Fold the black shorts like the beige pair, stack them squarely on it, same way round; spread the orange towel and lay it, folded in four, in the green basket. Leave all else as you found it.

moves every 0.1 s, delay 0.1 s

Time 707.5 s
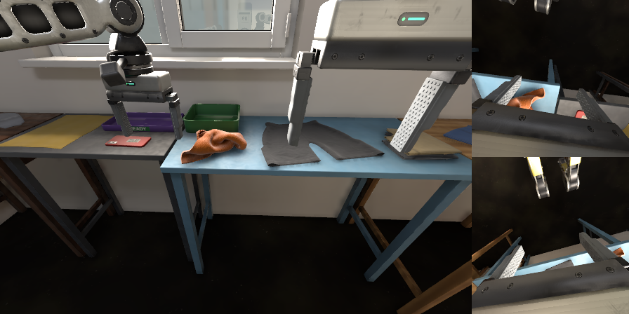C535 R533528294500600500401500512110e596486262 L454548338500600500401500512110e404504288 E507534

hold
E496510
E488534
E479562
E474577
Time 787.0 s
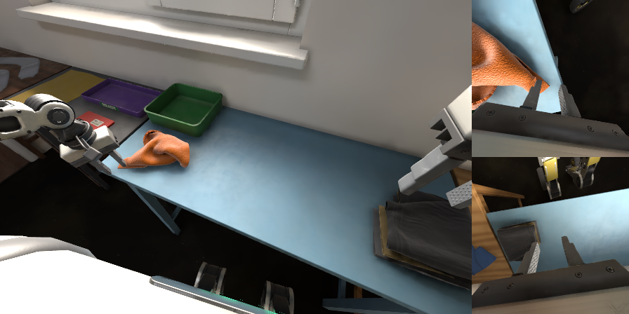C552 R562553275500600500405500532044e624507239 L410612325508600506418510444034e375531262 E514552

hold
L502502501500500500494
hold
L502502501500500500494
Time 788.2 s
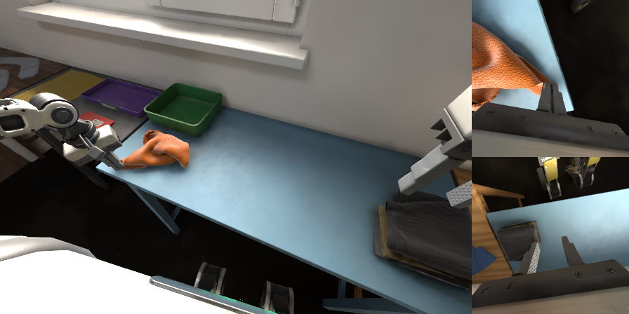C552 R562553275500600500405500532044e624507239 L411612326508599506417510445002e375531264 E514552

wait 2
L500495500499500500500
L501488501
L503483502499500499500
L504481502499500499500
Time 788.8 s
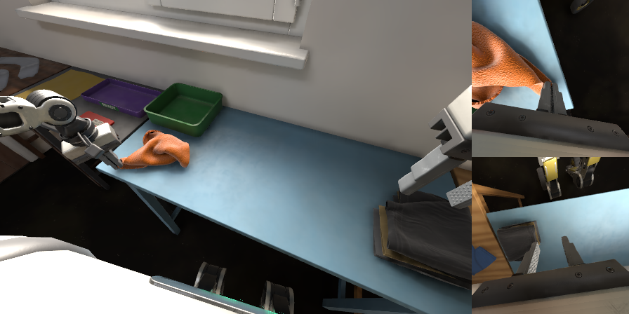C552 R562553275500600500405500532044e624507238 L412610326508600505417510445002e375531263 E514552

L504480503499500499500
L504480503498500499500
L505480502497499499500
L506479503497498499500
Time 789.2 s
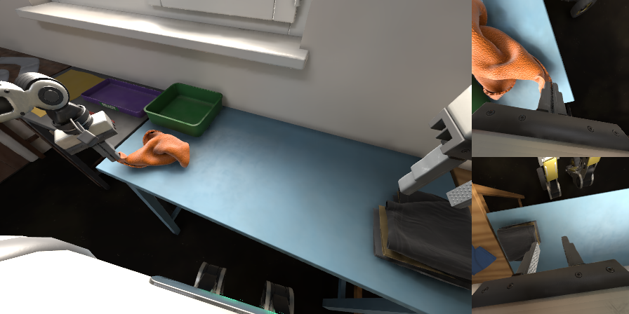C552 R562553275500600500405500532044e624507238 L413602327510599503417510445002e375531263 E514552

L508478504497497499500
L509477504497497499500
L510476504497496499500
L511476504497496499500
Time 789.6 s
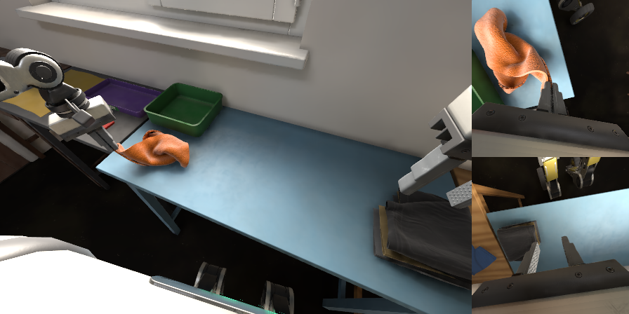C552 R562553275500600500405500532044e624507238 L417591329512599499420509441002e376529267 E514552

L513476504496497498500
L514476504496497498500
L515475504496496499500
L516474504496496499500
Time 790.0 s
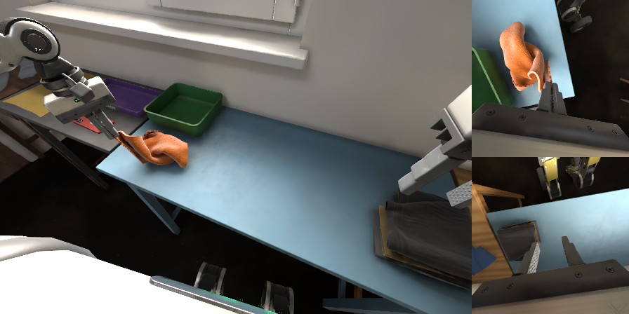C552 R562553275500600500405500532044e624507238 L422582331514599495423508437002e378527271 E514552

L516474503496496498500
L516474503496496498500
L516474502496495498500
L517474501496495497500
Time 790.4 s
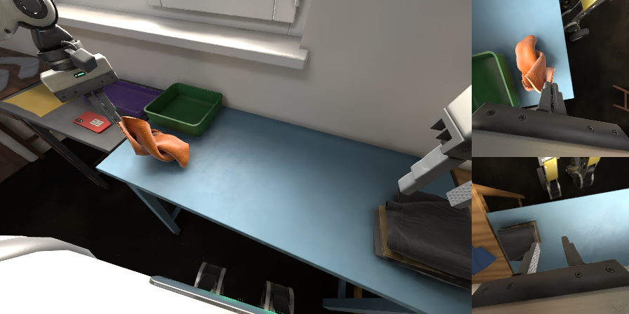C552 R562553275500600500405500532044e624507238 L428571332517598490427506432002e380523277 E514552

L518473501496495496500
L518473500495495496500
L519473500495495496500
L520474500495495496500
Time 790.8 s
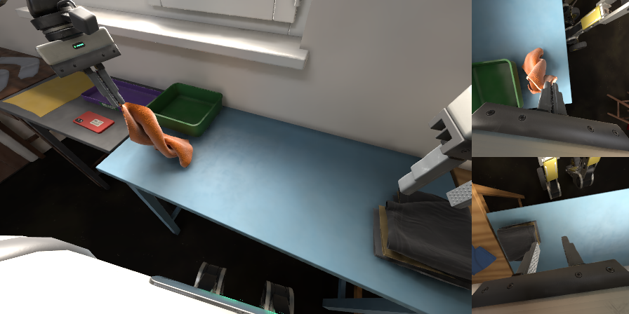C552 R562553275500600500405500532044e624507238 L436559332522596486433505426002e383519282 E514552

L521473499495495496500
L521473498495495496500
L522474498496496495500
L522475497496496495500
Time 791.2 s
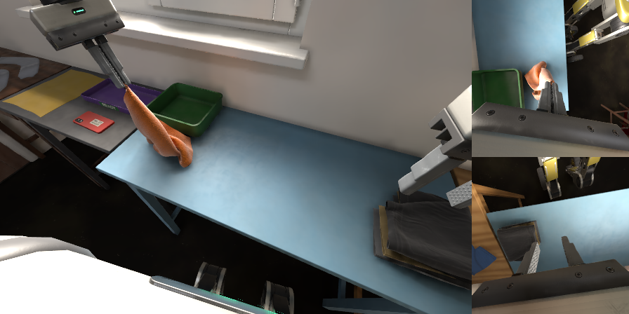C552 R562553275500600500405500532044e624507238 L445547332529594481438503421002e387515287 E514552

L521475497495495496500
L521475496495495496500
L522476496496495496500e509487506
L521477495496495496500
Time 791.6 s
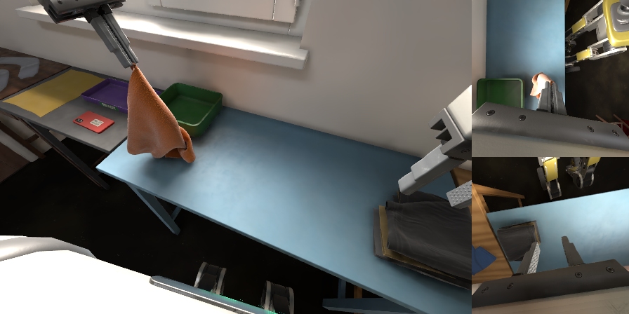C552 R562553275500600500405500532044e624507238 L454537331536590477444501417002e391511290 E514552

L521478494496496496500
L521479494497496495500
L521480495498496495500
L520480494498497495500
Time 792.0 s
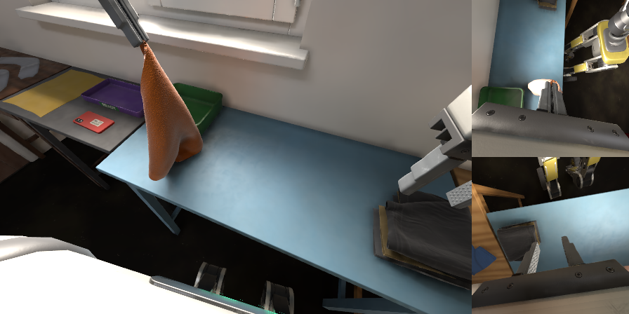C552 R562553275500600500405500532044e624507238 L463527328543587475449500414002e395507292 E514552

L520481494497497495500
L520482494497497496500
L520483494498497496500
L520483493498497496500
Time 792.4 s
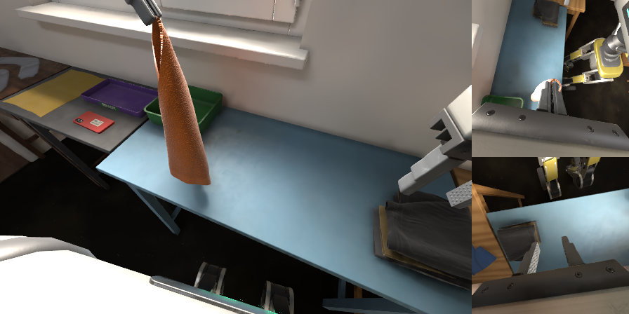C552 R562553275500600500405500532044e624507238 L472519326550583474453500412002e398504294 E514552

L519484493498497496500
L519485493498498496500e506492501
L518486494498498496500e505492500
L517487494498497496500
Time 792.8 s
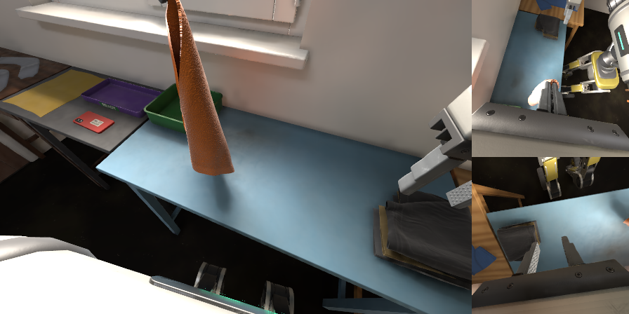C552 R562553275500600500405500532044e624507238 L481511323556578473457500410002e401500296 E514552

L516488493498497496500
L516488493499498497500
L515489494499498497500
L514490495498498497500
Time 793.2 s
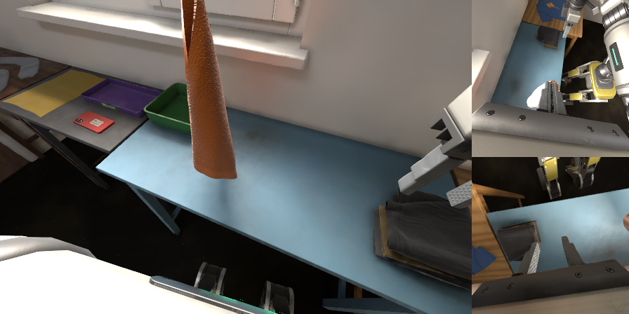C552 R562553275500600500405500532044e624507238 L487507320560575474460500408002e403499296 E514552

L508494496
hold
hold
hold
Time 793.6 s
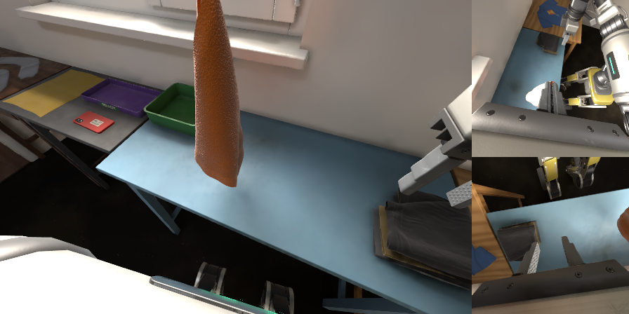C552 R562553275500600500405500532044e624507238 L491504319563573474461500408002e404497297 E514552

hold
hold
hold
hold
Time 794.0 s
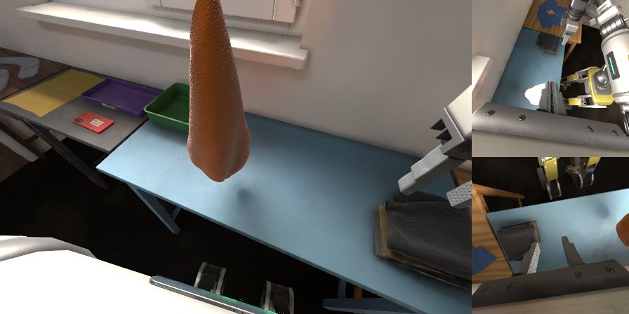C552 R562553275500600500405500532044e624507238 L491504319563573474461500408002e404498297 E514552

hold
hold
hold
hold
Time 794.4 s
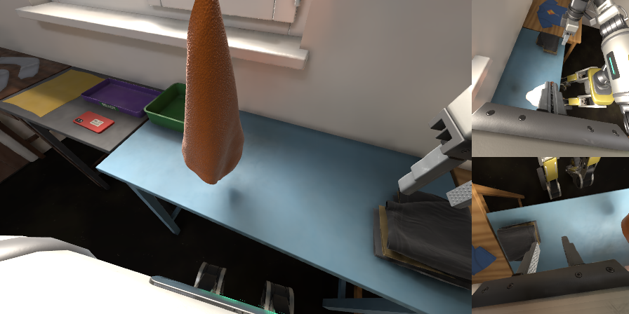C552 R562553275500600500405500532044e624507238 L491504319563573474461500408002e404498297 E514552

hold
hold
hold
hold
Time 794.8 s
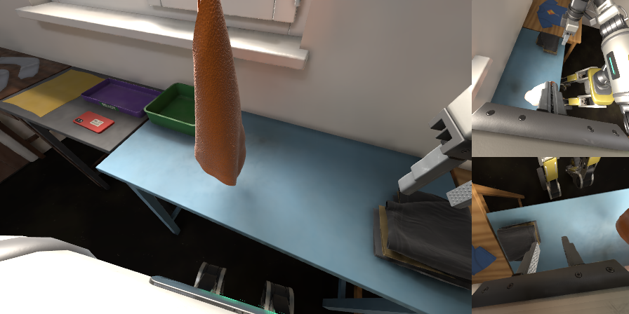C552 R562553275500600500405500532044e624507238 L491504319563573474461500408002e404498297 E514552

hold
hold
hold
hold
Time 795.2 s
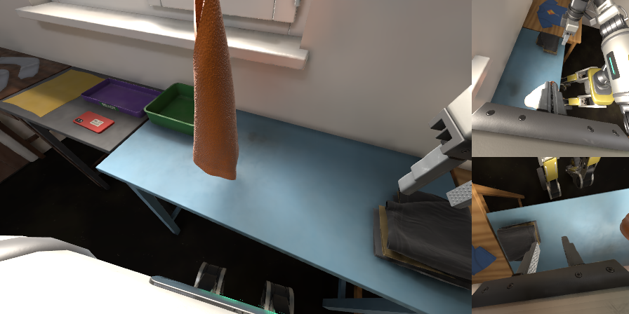C552 R562553275500600500405500532044e624507238 L491504319563573474461500408002e404498297 E514552

hold
hold
hold
hold
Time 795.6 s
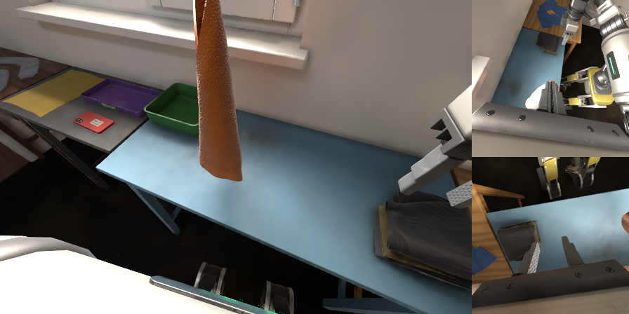C552 R562553275500600500405500532044e624507238 L491504319563573474461500408002e404498297 E514552

hold
hold
hold
hold
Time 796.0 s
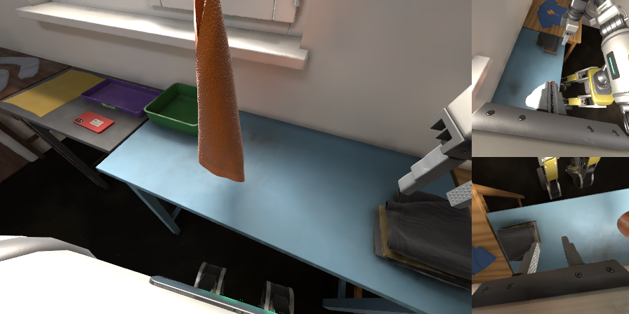C552 R562553275500600500405500532044e624507238 L491504319563573474461500408002e404498297 E514552

hold
hold
hold
hold
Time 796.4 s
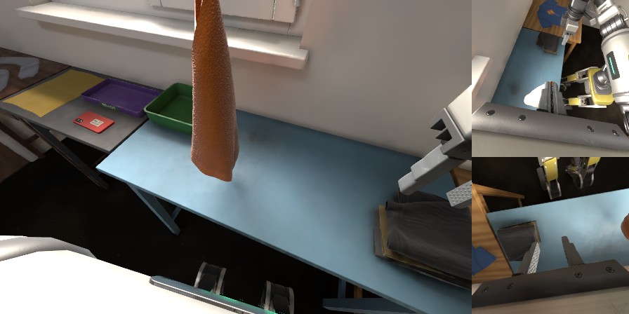C552 R562553275500600500405500532044e624507238 L491504319563573474461500408002e404498297 E514552

hold
hold
hold
hold
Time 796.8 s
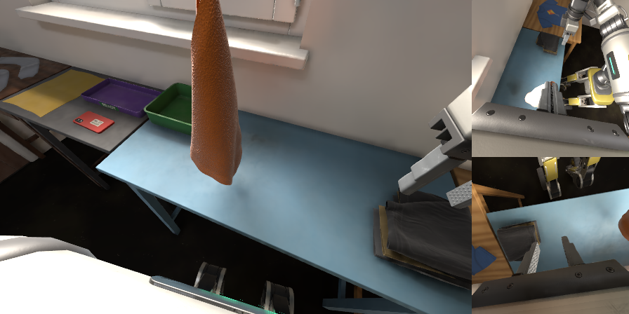C552 R562553275500600500405500532044e624507238 L491504319563573474461500408002e404498297 E514552

hold
hold
hold
hold
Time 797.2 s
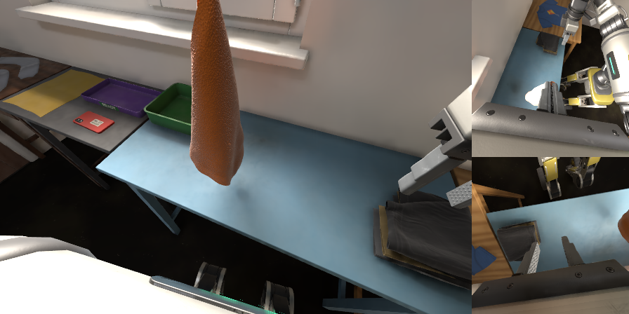C552 R562553275500600500405500532044e624507238 L491504319563573474461500408002e404498297 E514552

hold
hold
hold
hold
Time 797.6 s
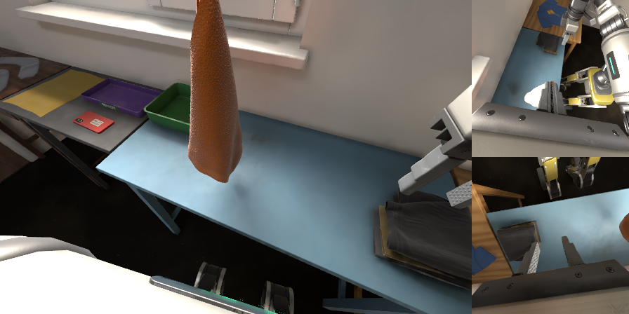C552 R562553275500600500405500532044e624507238 L491504319563573474461500408002e404498297 E514552

hold
hold
hold
hold
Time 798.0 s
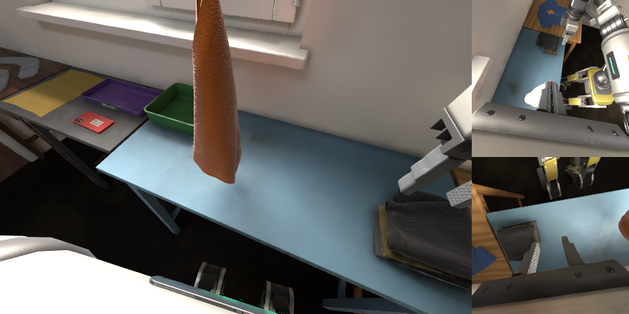C552 R562553275500600500405500532044e624507238 L491504319563573474461500408002e404498297 E514552

hold
hold
hold
hold
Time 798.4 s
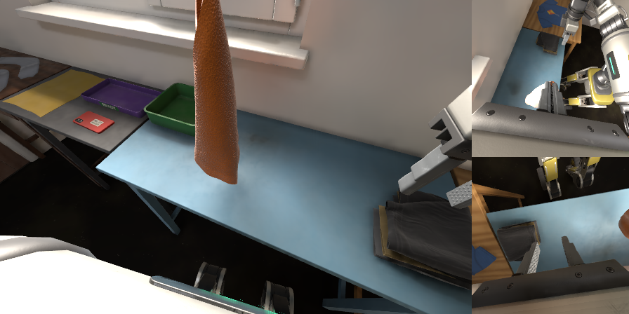C552 R562553275500600500405500532044e624507238 L491504319563573474461500408002e404498297 E514552

hold
hold
hold
hold
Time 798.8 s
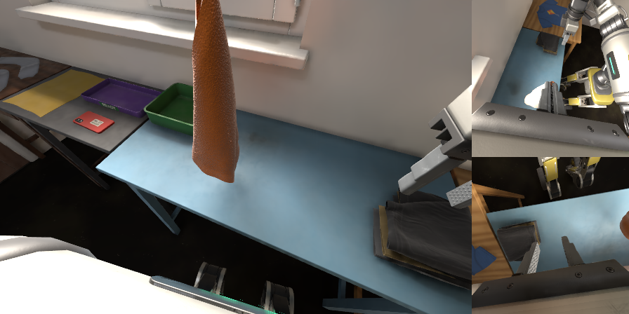C552 R562553275500600500405500532044e624507238 L491504319563573474461500408002e404498297 E514552

hold
L500500500504504498500
L500500500508509496500
L500500500511513495500
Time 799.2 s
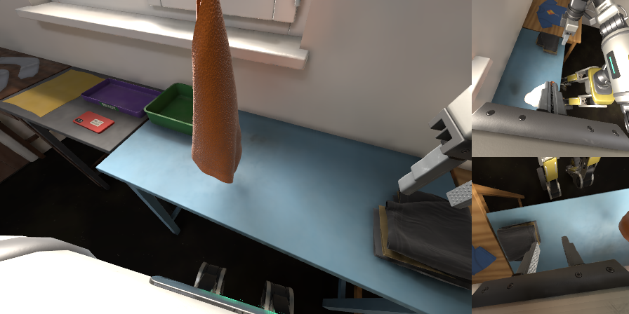C552 R562553275500600500405500532044e624507238 L491504319563573474459502409002e404498297 E514552

L500500500512515495500
L500500500514516494500
L500500500515517494500e500502501
L500500500516519493500
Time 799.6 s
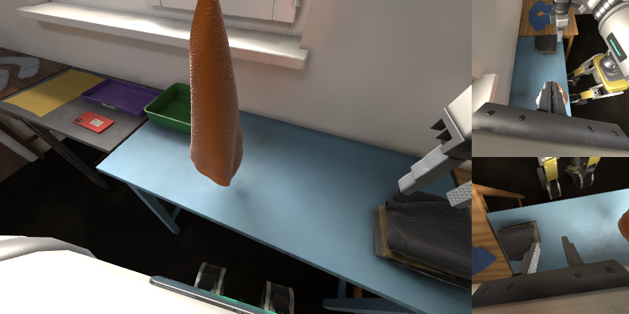C552 R562553275500600500405500532044e624507238 L491504319563573474442521421002e404500298 E514552

L500499500517520493500
L500500500518521492500
L500500500519522492500
L500500500520523491500
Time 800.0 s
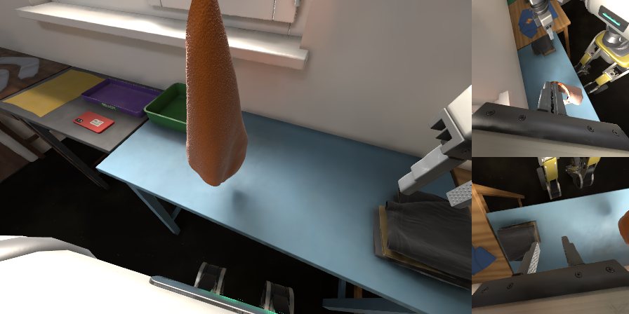C552 R562553275500600500405500532044e624507238 L491504319563573474427545449002e405501299 E514552

L500500500520524491500
L500500500521525491500e501503502
L500500500522525491500
L500500500522525491500
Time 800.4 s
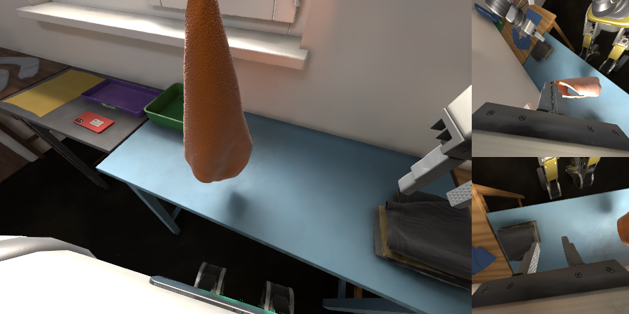C552 R562553275500600500405500532044e624507238 L491504319563573474423564492002e405504301 E514552

L500500500521525491500
L500500500521524491500
L500500500521524491500
L500500500520524492500
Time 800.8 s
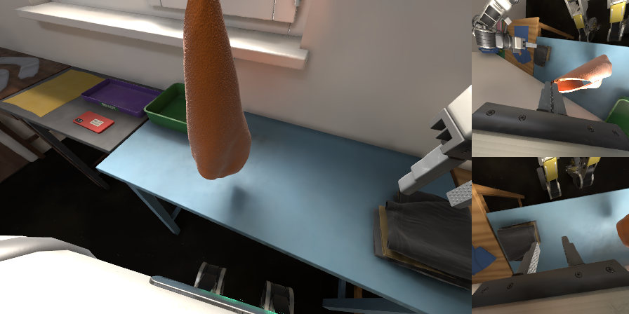C552 R562553275500600500405500532044e624507238 L491504319563573474438568539002e406506302 E514552

L500500500519523492500
L501500500518522492500e502502502
L500500500518521492500
L500499500517519493500
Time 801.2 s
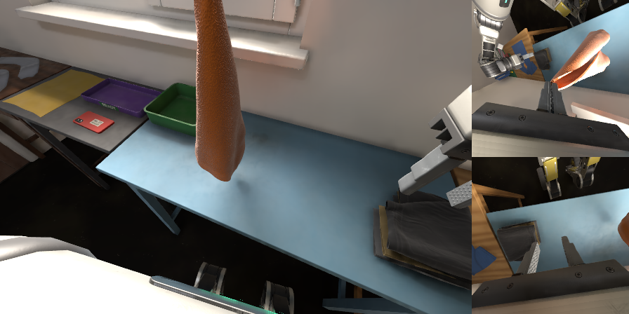C552 R562553275500600500405500532044e624507238 L491504319563573473465557574002e407508304 E514552

L500500500516518493500
L500500500514517494500
L500500500513515495500
L500500500512513495500
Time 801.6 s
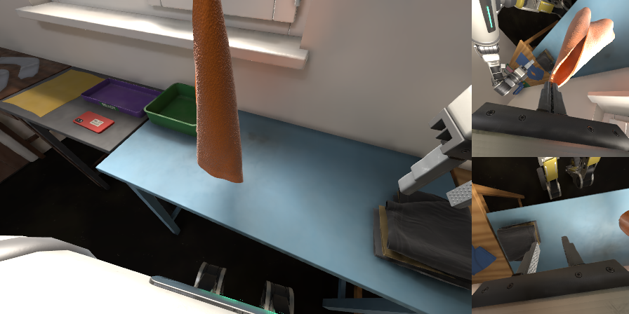C552 R562553275500600500405500532044e624507238 L491504319563573474493539592002e408510305 E514552

L500500499510511496500
L500500500506507497500
L500500500502503499500
hold
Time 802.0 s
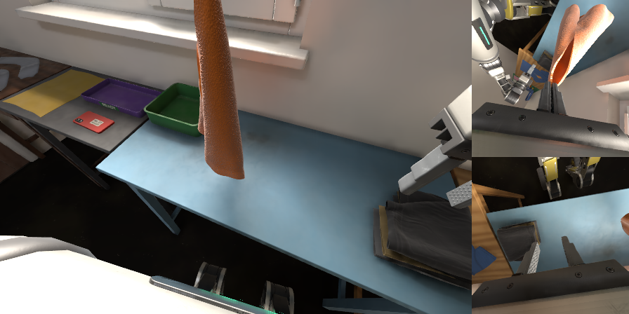C552 R562553275500600500405500532044e624507238 L491504319563573474510526596002e409511306 E514552

hold
hold
hold
hold
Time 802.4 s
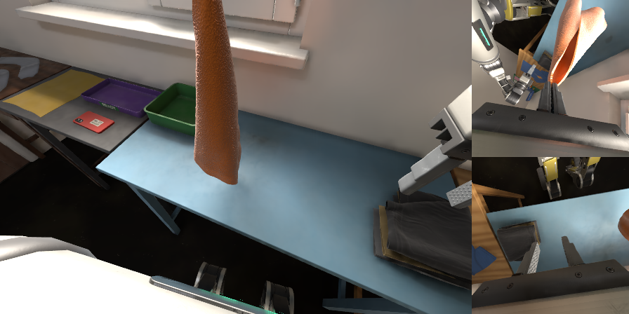C552 R562553275500600500405500532044e624507238 L491504319563573474510526596002e409511306 E514552

hold
hold
hold
hold
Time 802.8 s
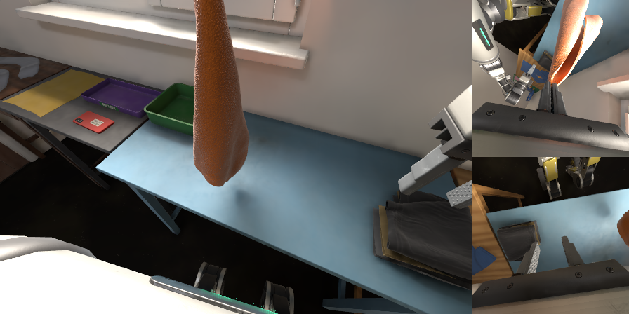C552 R562553275500600500405500532044e624507238 L491504319563573474510526596002e409511306 E514552

hold
hold
hold
hold
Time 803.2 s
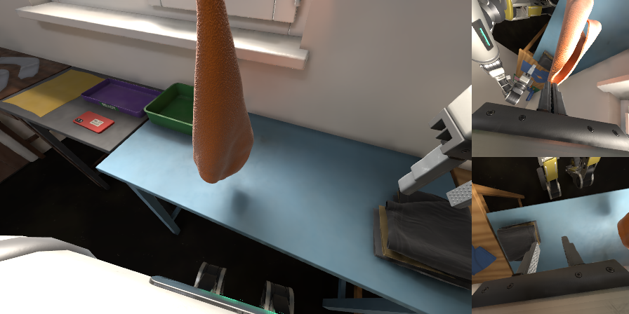C552 R562553275500600500405500532044e624507238 L491504319563573474510526596002e409511306 E514552

hold
hold
hold
hold
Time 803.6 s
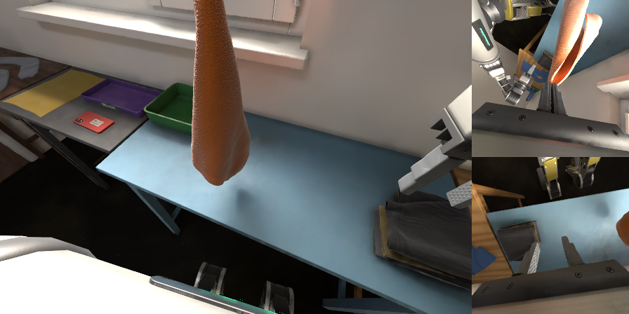C552 R562553275500600500405500532044e624507238 L491504319563573474510526596002e409511306 E514552

hold
hold
hold
hold
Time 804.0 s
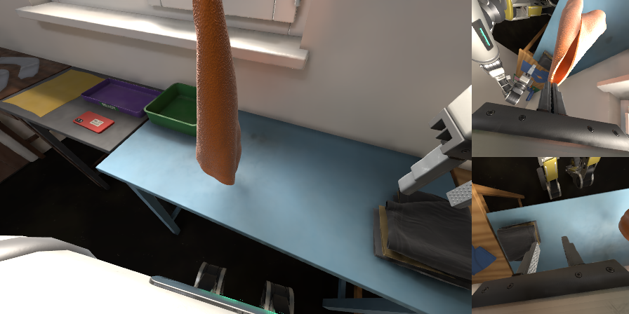C552 R562553275500600500405500532044e624507238 L491504319563573474510526596002e409511306 E514552

hold
hold
hold
hold
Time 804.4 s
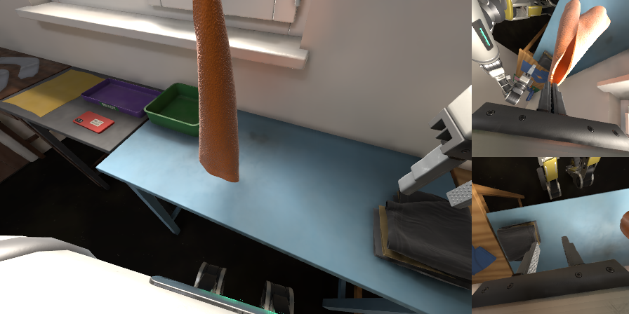C552 R562553275500600500405500532044e624507238 L491504319563573474510526596002e409511306 E514552

hold
hold
hold
hold
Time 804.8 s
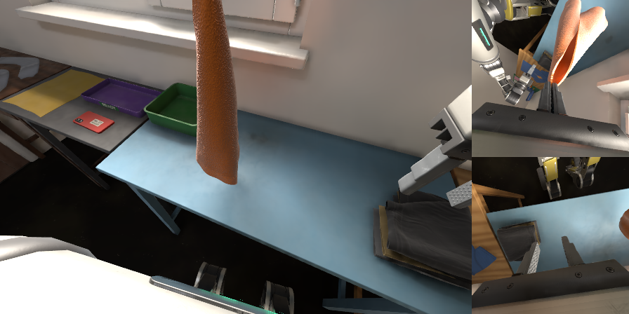C552 R562553275500600500405500532044e624507238 L491504319563573474510526596002e409511306 E514552

hold
hold
hold
hold
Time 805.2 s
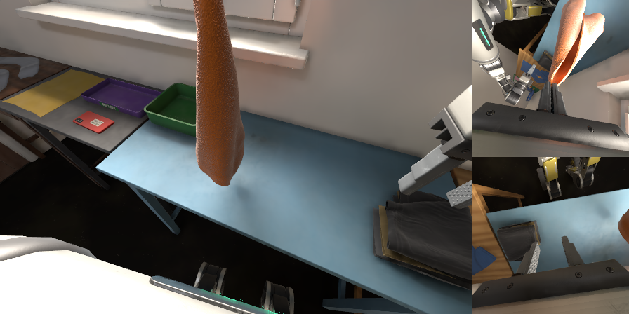C552 R562553275500600500405500532044e624507238 L491504319563573474510526596002e409511306 E514552

hold
hold
hold
hold
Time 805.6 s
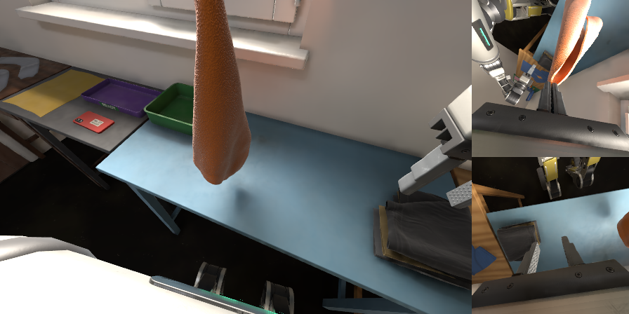C552 R562553275500600500405500532044e624507238 L491504319563573474510526596002e409511306 E514552

hold
hold
hold
hold
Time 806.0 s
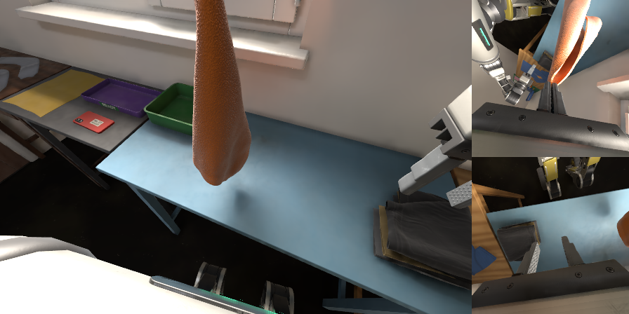C552 R562553275500600500405500532044e624507238 L491504319563573474510526596002e409511306 E514552

hold
hold
hold
hold
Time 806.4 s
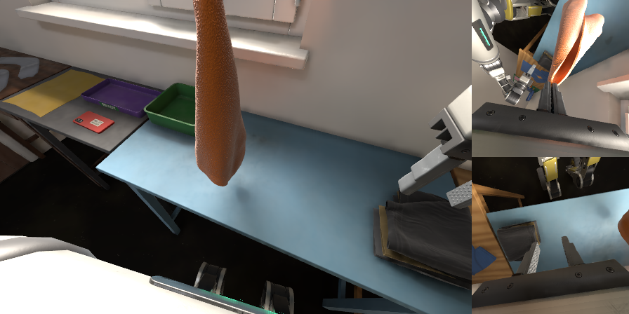C552 R562553275500600500405500532044e624507238 L491504319563573474510526596002e409511306 E514552

hold
hold
hold
hold
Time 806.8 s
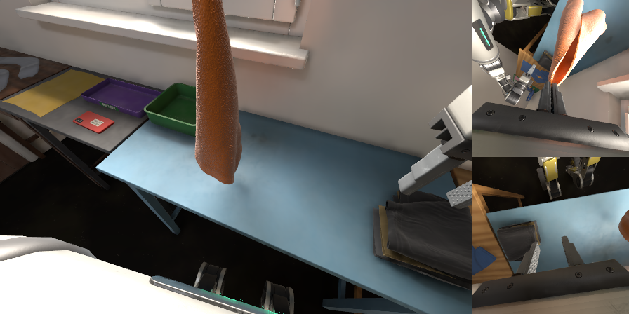C552 R562553275500600500405500532044e624507238 L491504319563573474510526596002e409511306 E514552

hold
hold
hold
hold
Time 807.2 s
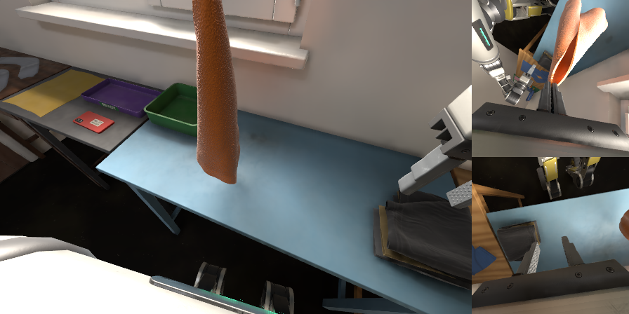C552 R562553275500600500405500532044e624507238 L491504319563573474510526596002e409511306 E514552

hold
hold
hold
hold
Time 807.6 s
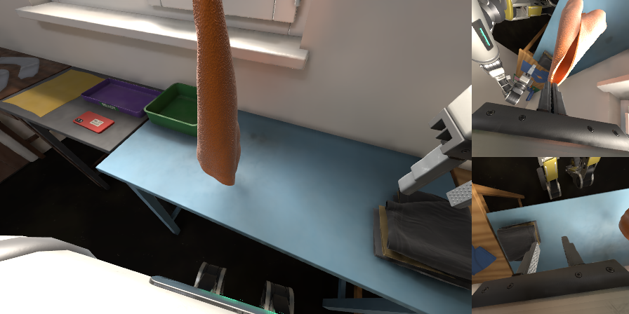C552 R562553275500600500405500532044e624507238 L491504319563573474510526596002e409511306 E514552

hold
hold
hold
hold
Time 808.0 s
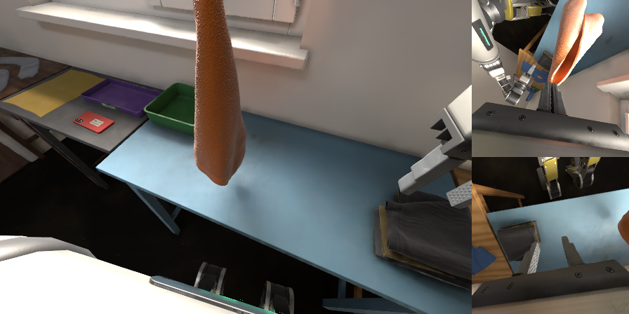C552 R562553275500600500405500532044e624507238 L491504319563573474510526596002e409511306 E514552

hold
hold
hold
hold
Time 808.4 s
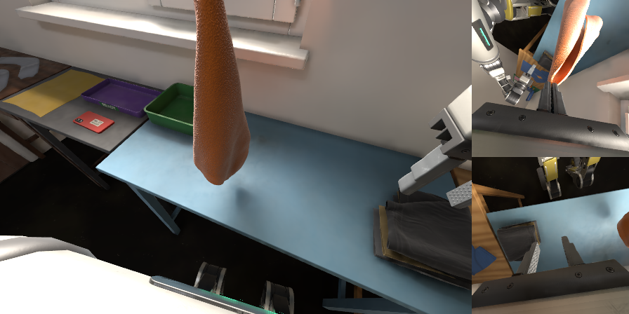C552 R562553275500600500405500532044e624507238 L491504319563573474510526596002e409511306 E514552

hold
hold
hold
hold
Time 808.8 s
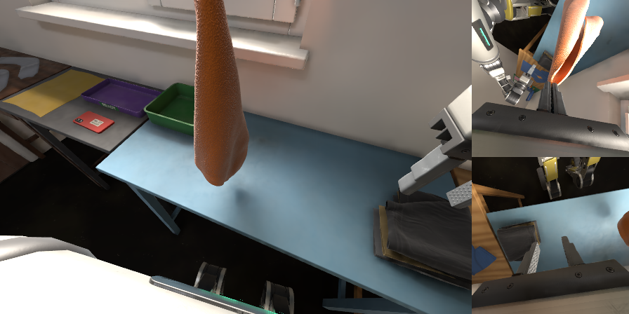C552 R562553275500600500405500532044e624507238 L491504319563573474510526596002e409511306 E514552

hold
hold
hold
hold
